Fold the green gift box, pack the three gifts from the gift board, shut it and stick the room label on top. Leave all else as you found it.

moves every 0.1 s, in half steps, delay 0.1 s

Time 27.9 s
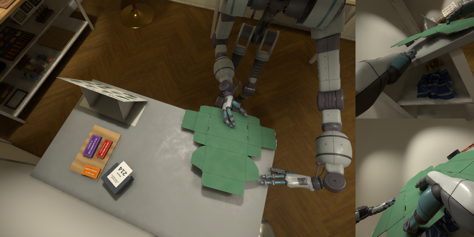C568 R582760354555516418426463443119t522490651i530630654m506631654e568772526 L625773266461592499592539500035t573372592i538323619m506311626e700731369

R498508497
hold
hold
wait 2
Rm496497501
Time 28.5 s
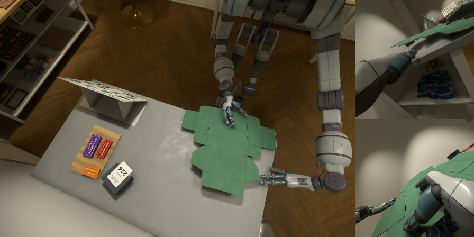C568 R582760354555516418426463443119t522491652i530630654m506631654e568772526 L625773266461592499592539500035t573372592i538323619m506311626e700731369

hold
hold
Rt497502500m496496500
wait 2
Rt497503500
hold
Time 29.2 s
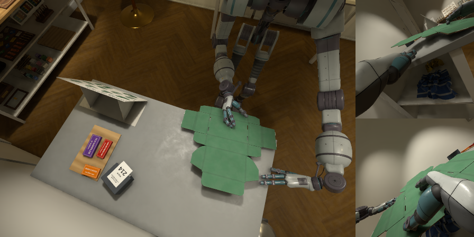C568 R582760354555515418426463443117t523492652i530630654m506631654e568772526 L625773266461592499592539500035t573372592i538323619m506311626e700731369

Rt497503501
hold
L478502502
Rt496500499 L446502507
Rt496499499m496496501 L423502511502498499500
Rt496500499 L417502510
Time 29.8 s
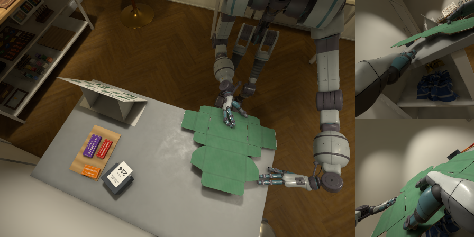C568 R582760354555516418426463443117t522492653i530630654m506631654e568772526 L618773267461592499592539501035t573372592i538323619m506311626e696733369

Rt496500499 L418502511
R498508497503500498500 L420502510e468508498
R498504497512500493500 L418502511e467506499
R497496495526500489500e370492485 L417502510499498503500e462506499
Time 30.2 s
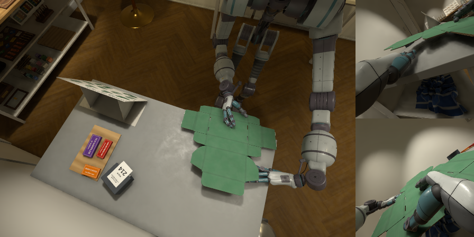C568 R582760354555515418426464443118t522492652i530630654m506630655e565773525 L601773269462592499592538502035t573372592i538323619m506311626e688734368

R496494493536500486500 L429496505500500500500
R495496491537500485500e340482451 L451486499500504496500
R499502494531498489500t499501500e384484457 L468476498502504496500
R501508497519498493500 L483472503507500496500
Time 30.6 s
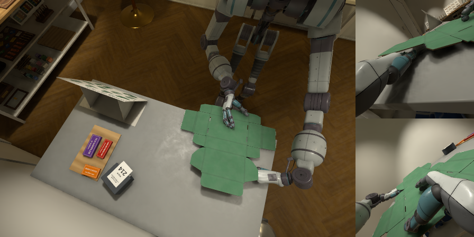C568 R581757353557527422423483438117t520491651i530630654m507629655e538770519 L588771270463593500593537500035t573372592i538323619m506311626e682733366

Rt501500500m493498500 L482458513519498496500
Rt502496501 L476442522527496495500
Rt502495501m492497501 L470430532533496497500
Rt501496500m491497501 L471430541536496497500
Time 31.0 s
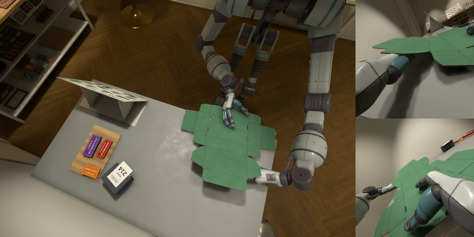C568 R582757354557529423423484438119t521489652i530630654m509630654e537770518 L583761275465593513594534508035t573372592i538323619m506311626e680729363

L475438552534496498500
Rm490498501 L481446562533496497500
Rm489498501 L490454573533496497500
L498456578531496498500
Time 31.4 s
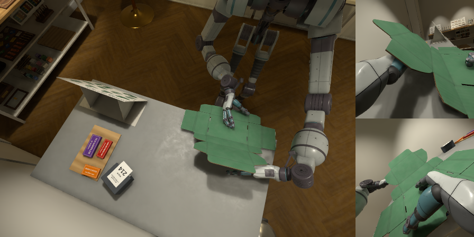C568 R582757354557529423424484438119t521486652i530630654m508630655e537770518 L579748288467588534594529518035t572372592i538323619m506311626e682730364

Rm489497500 L509464581531496498500
R501514497509500495500 L514468582533496497500e541520527
Rm491498500 L519478582533496497500e543522530
L519484582531496498500e543524533
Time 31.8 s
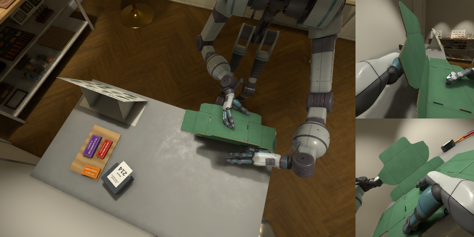C568 R582757353557529423424484437119t522486652i530630654m505630655e536769518 L581740306467579552594521528035t572372592i538323619m506311626e691735370

L518492580531496498500
R499514498 L518496578531496498500
L517508576527498495500
L518518569519498493500
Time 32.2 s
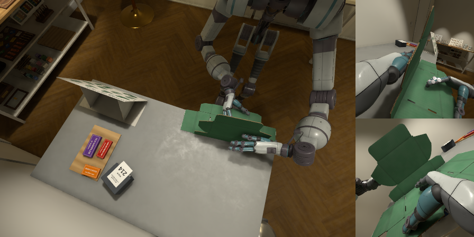C568 R582757353557530424424485437119t522486652i530630654m505630655e536769518 L585738324467567567593512534035t572372592i538323619m506311626e699741378

L515528561512498493500
Rt498499500 L515538552506500490500
Rt497499500 L514550538496502489500
Rm493497500 L510558520487506489500
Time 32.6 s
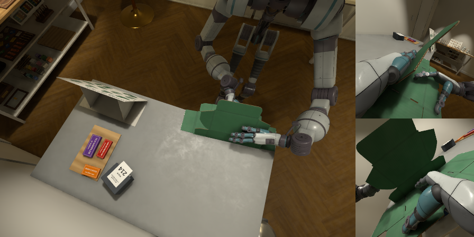C568 R582757353558530424424485437119t523487652i530630654m505630655e535769517 L589744337471565570593503536035t573372592i538323619m506311626e706743384

Rt496499499 L508554509479510492500t499500499
L509540504472514491500
Rt496500500m494497500 L511530503466516494500
Rt496500500 L512528500466518494500t500500501i499501501
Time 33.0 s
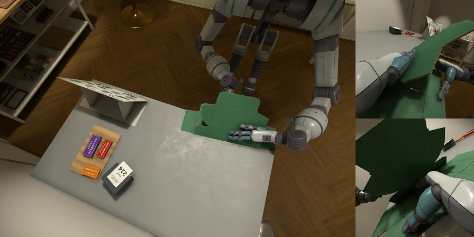C568 R582757353558530424424485437119t523486651i530630654m505630654e536769517 L591754338480578560596503528036t572372591i538321618m507310625e709743385

L508532502475514496500
Rt495500499 L505540509486510497500t500500501m500502503
L505540513i499505505m500503504
Rm495497501 Li499505506
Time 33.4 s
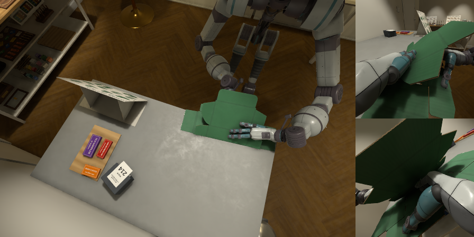C568 R582757353558530424424486437119t522486652i530630654m505631654e536769517 L593759338482586547597509521040t573372591i538317612m506305619e711744387

hold
Li499507510
Li498508511m499507509
Rt495501499 Li498509512m499508510
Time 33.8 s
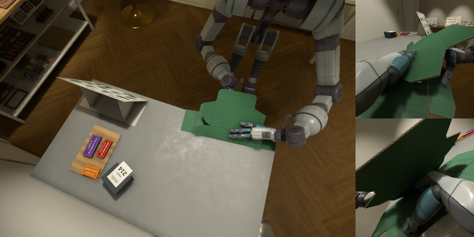C568 R582757353557530424424486437119t522486651i530630654m505631655e536769518 L593760338480586547597511521041t573372591i539316611m507305618e712744388

Rt495502499 Li498510512m499509511
Rt495503500m495496500 Lt499501502i498511513m499510512
Rt495506501 Li498512514m499511513
Rt495508502 Li497515517m499512513
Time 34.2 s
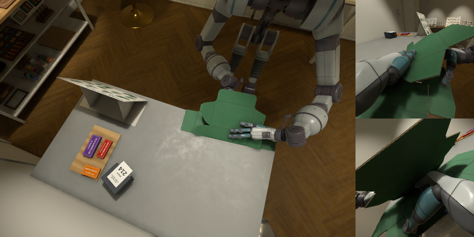C568 R582757354558530424424486437119t521486651i530630654m506631654e536769517 L593760338480586547597511522040t573372592i538317612m506306620e712744388

Rt495508502 Li497516518m499513514
Rt496506501 Li497514516m499513514
Li497515516
Rt496503500 Lt500499499i497516516m500512514
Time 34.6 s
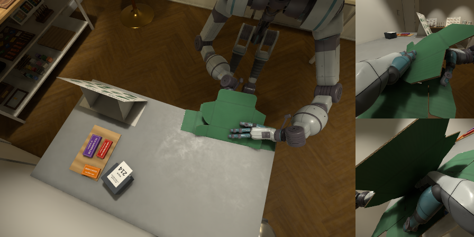C568 R582757354558530424424486437119t521491652i530630654m506631654e535769517 L593760338480586547597512521038t572373593i538320616m506308622e712744388

Li497516516m500513514
Rm495495501 Li497517517m500514515
Lt501500500
Rt496503500 Li497517516m500514515
Lt499500500i497517516
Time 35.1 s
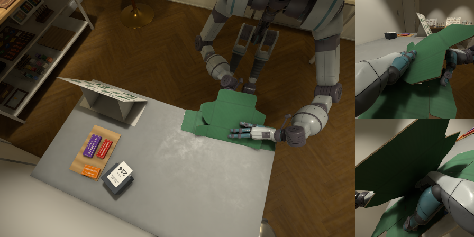C568 R582757354558530424424486437118t522491652i530630654m506630654e535769517 L592759338479586546597512522037t574373592i538322618m506309624e712744388

Lt498499500i497517516m500514514
Rt497503501
hold
Rt497502500 Lt501500500
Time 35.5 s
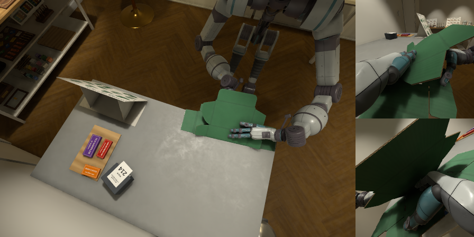C568 R582757354558530424424486437117t522492653i530630654m506630655e535769517 L592759338479586546597512522035t573372592i538323619m506310626e712744388

Rt496500499 Li497516516
Lt499500500
Rt497502500 Lt498499500
Rt497501499m494497500 Li497516515
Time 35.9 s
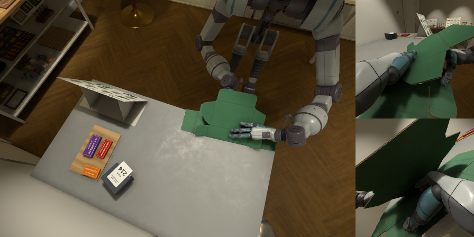C568 R582757354558530424424486437118t522491652i530630654m506629655e536769518 L592759338479586546597512522035t573372592i538323620m506310626e712744388

Lm500514513
Lt501500500
Rm494498500
Lt499499500m500513512
Lt496498500i497515514
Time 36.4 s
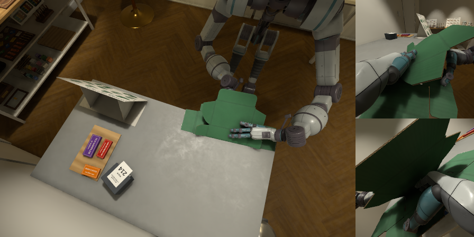C568 R582757354558530424424486437118t522491651i530630654m506629654e535769517 L592759338479586547597512521034t573372592i538323620m506311626e712744388

hold
Rm494499501 Lt498499500m500513513
Lt498499500i497515514
Lt499500500i497515513
Lm500513513
Lt501501500
Rm493500500 Lt501500500
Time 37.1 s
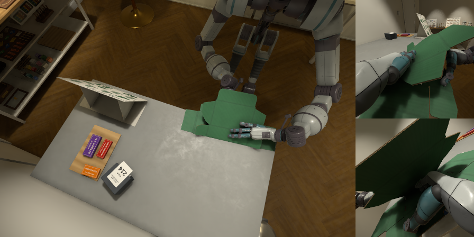C568 R582757354557530424424486437118t522491651i530630654m506629655e536769518 L592759338479586547597512521034t571372592i538323619m506311626e712744388

Li496516515
Lm499513513
Lt499500500
Rm494501499 Lt501500500
